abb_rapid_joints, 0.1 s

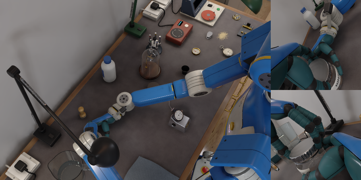R joints 37 -1 -23 44 99 -37 -14, 620 154 29, -22 92 -31, 97 22 -1, 71, tips 15 7 125, 23 94 127, 6 93 125. L joints 42 45 -42 83 79 -59 -32, 618 155 77, 0 -1 -100, -49 87 0, 64, tips 18 -8 124, 24 -86 126, 7 -88 124. Torso joints 606. Camera 270 595 1309, 19 -50 -85, -94 -34 -1
T_ROB_R: MoveAbsJ [36.7,-1.1,-23.0,43.9,99.2,-37.0,-14.4], vmax, fine, tool0;
T_ROB_R: g_MoveTo 71.3;
T_ROB_R: Set_thumb [14.8,6.8,124.9];
T_ROB_R: Set_index [23.1,93.6,126.8];
T_ROB_R: Set_middle [6.0,92.7,125.2];
T_ROB_L: MoveAbsJ [42.4,45.3,-41.6,83.0,79.3,-58.8,-31.9], vmax, fine, tool0;
T_ROB_L: g_MoveTo 63.9;
T_ROB_L: Set_thumb [17.9,-8.4,124.4];
T_ROB_L: Set_index [24.3,-86.1,125.6];
T_ROB_L: Set_middle [6.5,-88.5,124.1];
Set_torso [605.9];

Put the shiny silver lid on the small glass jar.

T_ROB_R: MoveAbsJ [36.7,-1.3,-22.7,43.6,99.7,-37.4,-15.3], vmax, fine, tool0;
T_ROB_R: g_MoveTo 56.6;
T_ROB_R: Set_thumb [15.6,48.5,116.9];
T_ROB_R: Set_index [22.2,76.2,127.5];
T_ROB_R: Set_middle [5.8,66.1,121.1];
T_ROB_L: MoveAbsJ [48.8,39.9,-42.0,66.9,93.7,-72.6,-67.7], vmax, fine, tool0;
T_ROB_L: g_MoveTo 48.9;
T_ROB_L: Set_thumb [15.9,-49.4,115.4];
T_ROB_L: Set_index [22.3,-70.2,124.6];
T_ROB_L: Set_middle [6.5,-66.5,120.1];
